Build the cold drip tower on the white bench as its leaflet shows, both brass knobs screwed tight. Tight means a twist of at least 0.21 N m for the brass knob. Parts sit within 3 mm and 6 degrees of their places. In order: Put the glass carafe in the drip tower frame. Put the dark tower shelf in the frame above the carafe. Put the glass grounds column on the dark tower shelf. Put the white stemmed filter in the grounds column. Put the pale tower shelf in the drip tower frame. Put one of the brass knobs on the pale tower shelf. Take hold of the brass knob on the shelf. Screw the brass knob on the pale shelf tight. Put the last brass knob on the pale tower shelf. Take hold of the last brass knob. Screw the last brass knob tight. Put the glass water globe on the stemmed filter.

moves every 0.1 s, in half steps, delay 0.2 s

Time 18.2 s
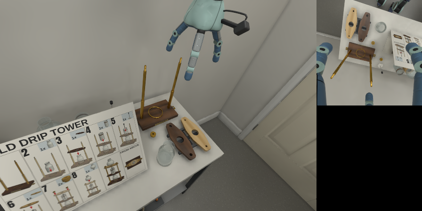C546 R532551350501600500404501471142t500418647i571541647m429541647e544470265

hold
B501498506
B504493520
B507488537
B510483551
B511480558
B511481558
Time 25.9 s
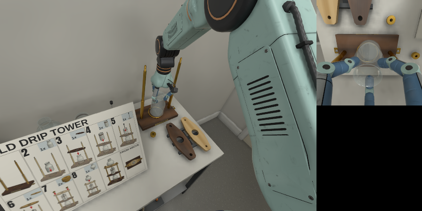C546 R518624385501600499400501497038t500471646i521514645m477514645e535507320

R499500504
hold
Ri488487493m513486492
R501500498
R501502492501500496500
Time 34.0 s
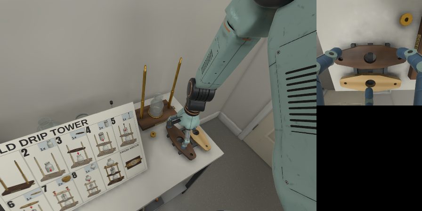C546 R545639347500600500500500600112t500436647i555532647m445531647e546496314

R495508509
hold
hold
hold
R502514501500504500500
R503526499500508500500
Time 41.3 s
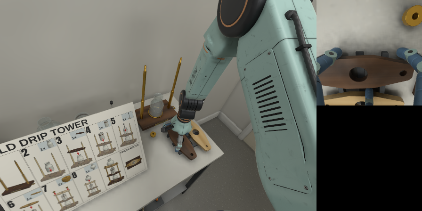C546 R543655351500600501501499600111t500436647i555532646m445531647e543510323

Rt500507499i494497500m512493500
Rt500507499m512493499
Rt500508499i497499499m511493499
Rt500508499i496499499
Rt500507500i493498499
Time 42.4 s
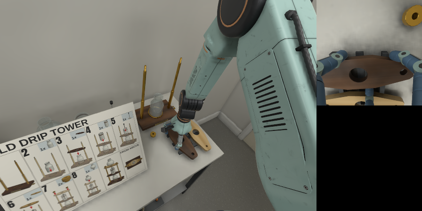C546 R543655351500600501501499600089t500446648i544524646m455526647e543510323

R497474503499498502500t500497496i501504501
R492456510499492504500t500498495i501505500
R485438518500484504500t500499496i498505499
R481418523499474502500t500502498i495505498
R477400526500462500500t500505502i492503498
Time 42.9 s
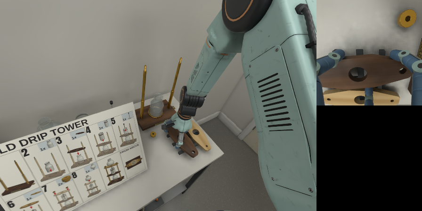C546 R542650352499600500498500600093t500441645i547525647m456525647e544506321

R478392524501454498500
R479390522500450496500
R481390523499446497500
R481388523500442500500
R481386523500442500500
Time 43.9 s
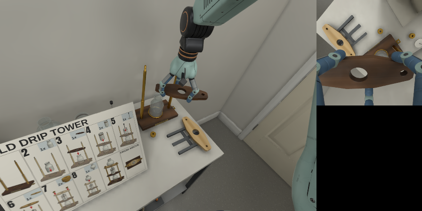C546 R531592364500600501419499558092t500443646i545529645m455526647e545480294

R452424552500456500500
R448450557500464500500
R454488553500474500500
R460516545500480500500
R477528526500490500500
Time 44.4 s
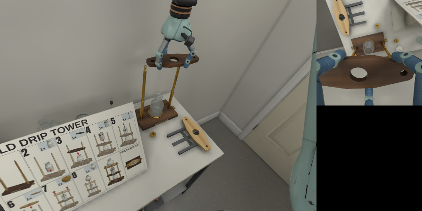C546 R520569377501600500401501517092t500443646i545529645m455526647e542482296

R492526510502496501500
R499514502
hold
R500500500
hold
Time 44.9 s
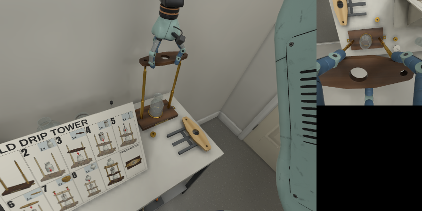C546 R514574383501600500400501507092t500443646i545529645m455526647e539488303

hold
R501502498502496501500
R500506500504494500500
R500508500
R500510500
R502510501
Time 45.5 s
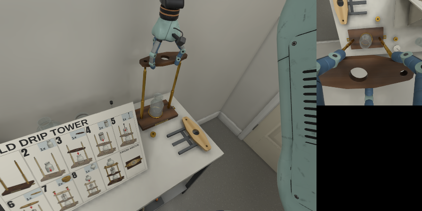C546 R514574383501600502400501505092t500443646i545529645m455526647e539487302

R502510501
R500512500
R500512500
R500510500
R500510500
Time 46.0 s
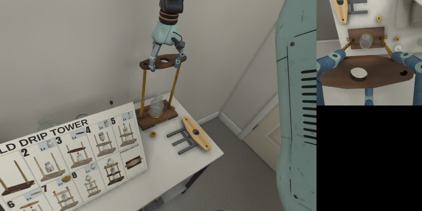C546 R514577383501600503400501505092t500443646i545529645m455526647e539487303

R500510500
R500510500
R500510500
R500510500
R500510500
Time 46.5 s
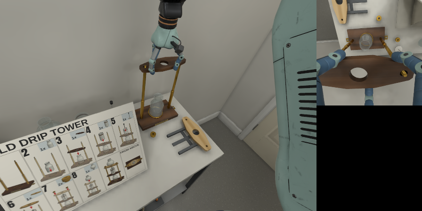C546 R514580383501600503400501505092t500443646i545529645m455526647e538488303

R500510500
hold
hold
hold
R500514500
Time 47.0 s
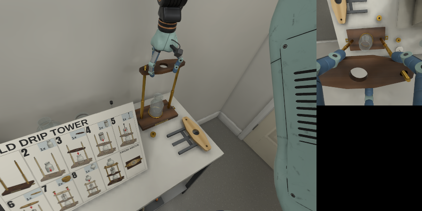C546 R514583383501600503400501505092t500443646i545529645m455526647e538489304

R500532500
R500548500
R500556500
R500558500
R501560498
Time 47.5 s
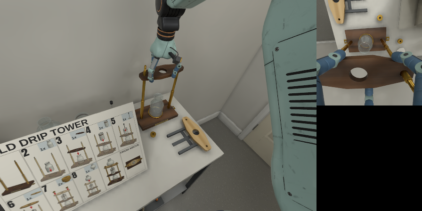C546 R514591383501600502400501505092t500443646i545529645m455526647e538491306

R500560500
R500560500
R500562500
R500560500
R500554500
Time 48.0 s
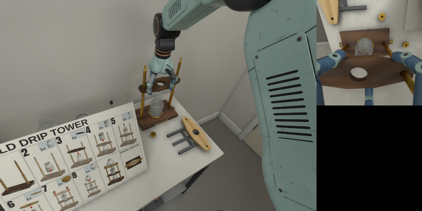C546 R514608383501600502400501505092t500443646i545529645m455526647e536497311

R500546500
R501536498
R500524500
R500512500
hold
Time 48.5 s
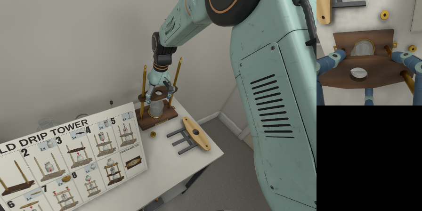C546 R514620383501600502400501505092t500443646i545529645m455526647e534503316

hold
Rt500501501i499497501m508496500
R500498500i500499500m503499500
R500496500t500499500i501501500m499501500
R500494500t500497499i502503500m497502500
R500488500t500495499i504504500m495502500
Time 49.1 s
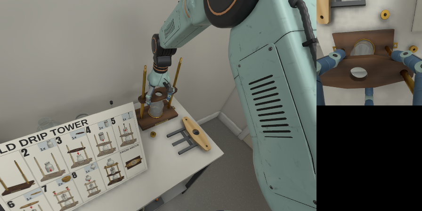C546 R514621383501600503400501505093t500442646i546527646m455526647e534504317

R500482500t500487500i512507500m487508499
R500480500t500492501i511505501m489507500
R503480499
Rm498501499
R500496500
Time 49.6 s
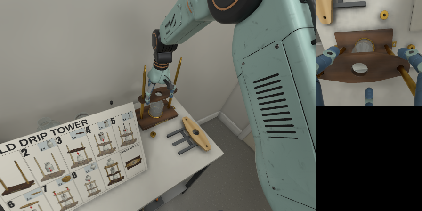C546 R514617383501600503400501505119t500431646i557534646m442533647e534502315

Ri500499500
hold
R500498500t500508500i495497500m505497500
R500486500t500513500i490494500m511494500
R500468500i489494500m511494500
R499444497t500507500i490494500m511494500
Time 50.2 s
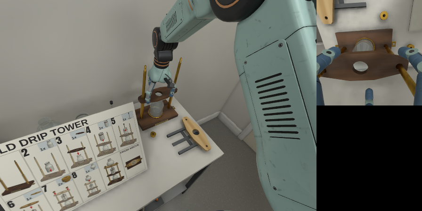C546 R514616383501600503400501505114t500436646i557533647m444532646e535501315

R500422496t500504500i490494500m511494500
R496404488497496501500t500504500i491495500m505497500
R493400480496494500500t500506500i496497500m504497500
R481418471497494501500t500508500i497498500m502498500
R469442465497494501500t500499500i496497500m505497500
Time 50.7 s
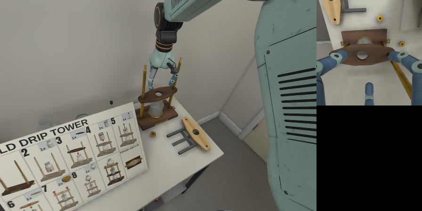C546 R514596381500600502400500503083t500447646i541524647m459524646e537493308

R445474458496494499500t500505499i487493498m512493498
R423500454498494499500t500503500i497498500m504498500
R407522458498492499500t500513499i490494498m510494498
R398534465497490501500t500502501i506504501m494504501
R391540471499488502500
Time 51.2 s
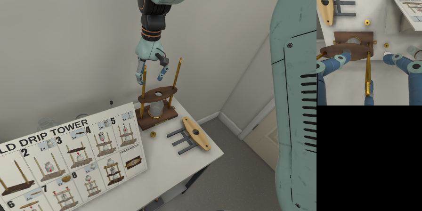C546 R499587370501600501400501497066t500454646i534519646m467519646e534486299

R387542476499488502500
R389544477500490500500t500498500
R391548478502490501500
R391554478501490503500
R400558477499490502500
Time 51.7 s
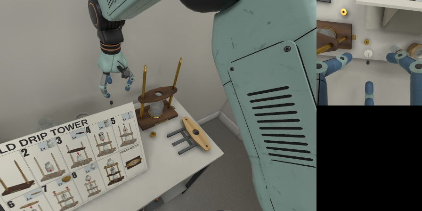C546 R469598363501600500401501487073t500455647i539523647m461522646e519496301

R411564475499492502500
R423568473501494503500
R442562474501494503500
R461550479
R474538484
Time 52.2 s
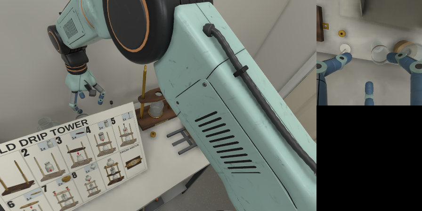C546 R445615356501600500402501479074t500455647i539523647m461522646e502512303

R485526490500498500500
R496514494
R499504497
hold
hold
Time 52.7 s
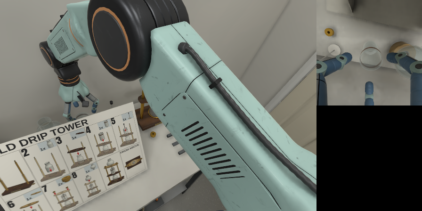C546 R440623353501600500403501477074t500455647i539523647m461522646e497519302

R496516500
R491532501
R491542501
R496544500501500503500
R500538500
R502526501
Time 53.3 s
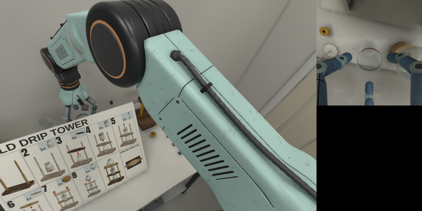C546 R438628353501600500403500477074t500455647i539523647m461522646e496523303

R500514500
hold
hold
hold
Rt500512500i490494500m510494500
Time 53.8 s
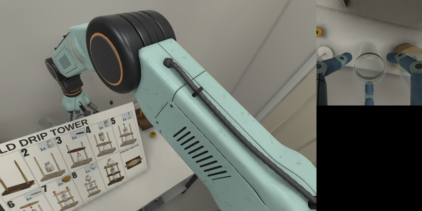C546 R438635353499600500403500477074t500455647i539523647m461522646e495527304

hold
Rt500508500i493496500m507496500
Rt500505499i494496499m506496499
Rt500509497i488493496m512493496
Rt500515495i481489493m519489493
Rt500515495i481489493
Ri482489493
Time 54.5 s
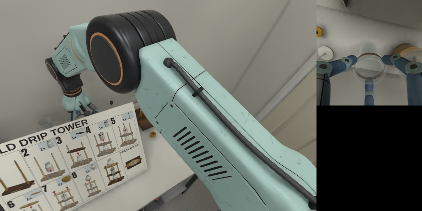C546 R438635353499600500403500477053t500466646i530518646m470517646e495527304

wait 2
R502488501
R506476502
R517464511
R533452521500502500500
R548436531
R560426540498504499500
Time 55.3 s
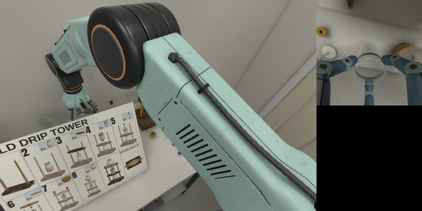C546 R440630354499600500403500477052t500466646i530517646m471517646e496523304

R565420544498506499500
R565420544
R567422545501504498500
R568422545501506498500
R570420548501506498500
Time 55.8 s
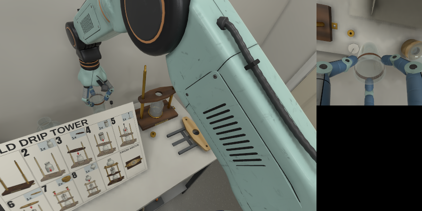C546 R455610364499600500402499481052t500466646i530517646m471517646e508510306

R569422550500506500500
R569426550498508499500
R571428549498508499500
R574428552501506498500
R577436551501506498500
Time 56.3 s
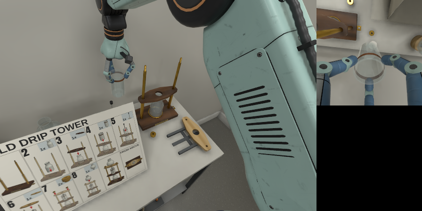C546 R474590377499600500401499487052t500466646i530517646m471517646e520501307

R580448550500506500500
R583462547500506500500
R578490536500506500500
R571520521
R564548501500504500500
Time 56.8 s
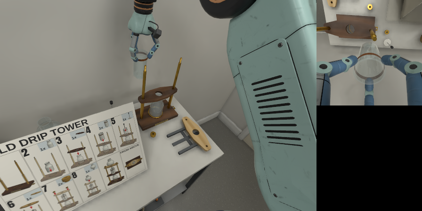C546 R496574391499600500400499493052t500466646i530517646m471517646e530499311

R561564487
R550564481502504501500
R539552481
R527536485
R518524487
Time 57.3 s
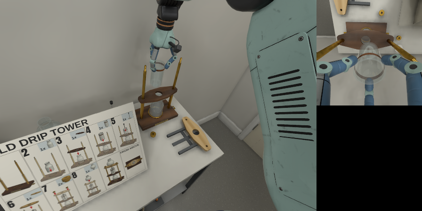C546 R514587391498600500400498496052t500466646i530517646m471517646e537496312

R508510495
R503502499
hold
hold
R498512499499500497500
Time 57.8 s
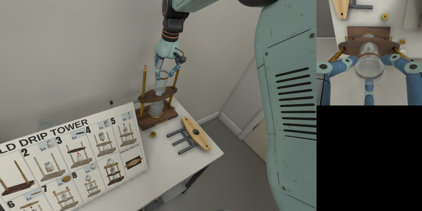C546 R518592388498600500400498497052t500466646i530517646m471517646e539495311

R499524497
R500528500
R500522500
R500512500
hold
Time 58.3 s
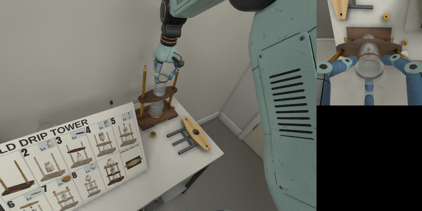C546 R518597388500600500400500497052t500466646i530517646m471517646e538497312

hold
R500500500t500507498i491494497m509494497
Rt500501500i499500500m501500500
R500498500t500498500i502501500m498501500
R500494500t500496500i503502500m497502500
R500486500t500490500i508505500m492505500
R500476500t500491500m492505500
R500470500
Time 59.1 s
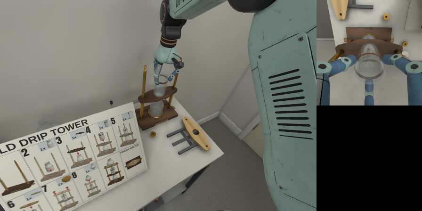C546 R518598388500600500400500497057t500464646i532518647m468518646e538497313

R500472500i502501500
R500484500m499500500
hold
hold
R500486500t500506500i495497500m505497500
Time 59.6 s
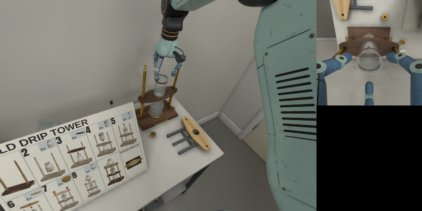C546 R518591388500600500400500497074t500455646i539522647m461523646e539495311

R498466499500498500500t500512500i490494500m510494500
R492440499500492500500t500512500i490494500m510494500
R479422498500488500500t500512500i490494500m510494500
R459420495500486500500t500511500i490494500m510494500
R440430494500482500500t500502499i497498499m503499499
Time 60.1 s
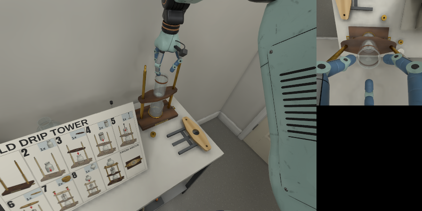C546 R517584388500600500400500494056t500465647i531518647m468518646e539493309

R423462488500480500500t500507498i490494497m510495497
R412498484498480499500t500501500i498499500m502499500
R405536479498476499500t500508499i492495498m508495498
R407564480500472500500t500500501i501501501m500500501
R415584481502472501500t500503499i495497499m504498499
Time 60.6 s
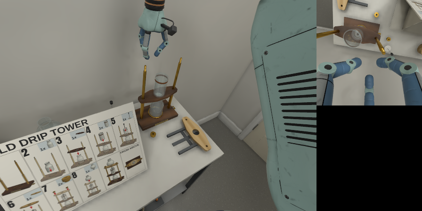C546 R500571386500600500403500478031t500476645i520511645m479512645e532493307

R423596483504472501500t500498501i503502502m498501502
R430604486507472503500
R436606488511474504500i503502501
R445604492514478503500
R453596495512480502500
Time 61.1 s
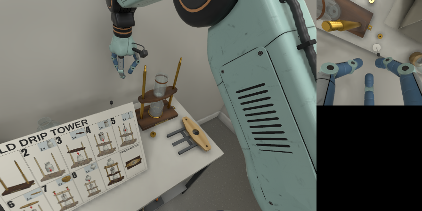C546 R477594381500600502412501453029t500477646i519511646m480511646e520503309

R460584498506484502500
R470568501504490501500
R478548500502494501500
R487530501
R494514500
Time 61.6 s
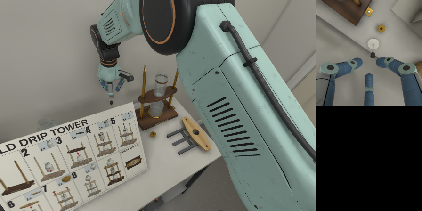C546 R465618380498600509421504439031t500477646i521512646m480511647e511515312

hold
hold
hold
R500516500
R500530500
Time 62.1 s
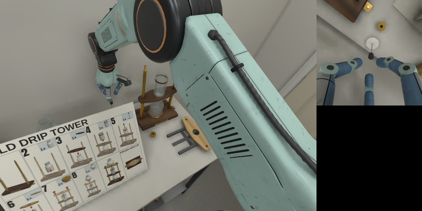C546 R463622380498600509422504438031t500477646i521512646m480511647e510518313

R500540500
R500540500
R501534498
R500524500
R500514500
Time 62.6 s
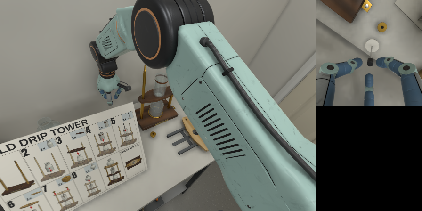C546 R463630380498600509422504438031t500477646i521512646m480511647e508522314

hold
hold
hold
Rt500504500i496498500m505498500
hold
Rt500504500i496498500m505497500
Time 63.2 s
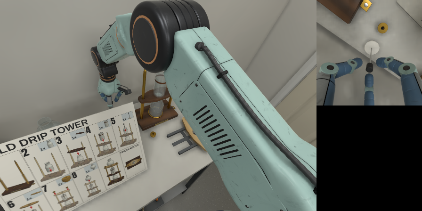C546 R463633380498600509422504438031t500477646i521512646m480511647e508524315

Rt500504500i496497500m505497500
Rt500504500i496497500m505497500
Rt500504500i496497500m505497500
Rt500504500i495498500m505497500
Rt500504500i495498500m505497500
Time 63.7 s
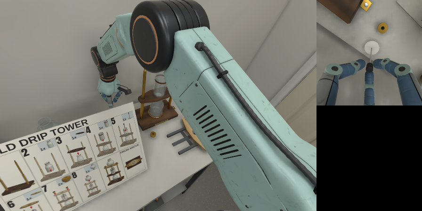C546 R463633380498600509422504438016t500483646i514508647m487507647e508524315

Rt500504500i499500500m501499499
Rt500502499i496497498m505497497
Rt500507496i489494493m512493492
Rt500511494i483490490m518490489
Rt500512494i483491490m518490489
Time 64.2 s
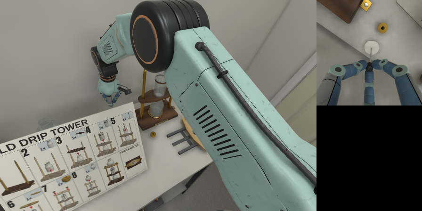C546 R463633380498600509422504438011t500486647i512507647m489506647e508524315

Ri484491490
Rm517491490
hold
Rt500512494
R500492500
R500478500
